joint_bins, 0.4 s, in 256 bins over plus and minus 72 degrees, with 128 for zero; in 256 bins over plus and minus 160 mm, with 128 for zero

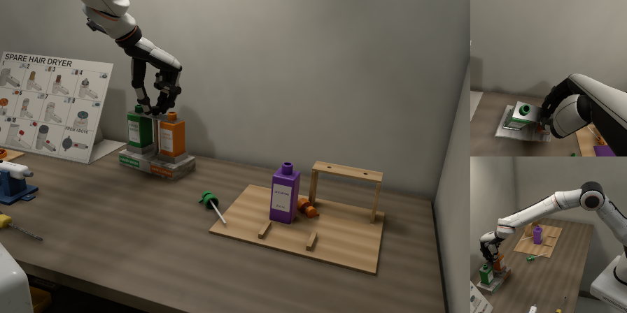R joints -35 36 85 -49 41 55, 695 371 1000, -1 2 -100, 100 -6 -1, 20, tips 20 46 176, 33 87 178, 9 86 178, -15 61 80, -31 59 73. Torso joints 583. Base. Camera 61 -552 1306, 67 65 -37, 71 -71 4

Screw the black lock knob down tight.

120 149 93 109 192 157 9 129 129 128 128 128 128 128 129 128 128 128 128 128 128 128 128 128 128 128
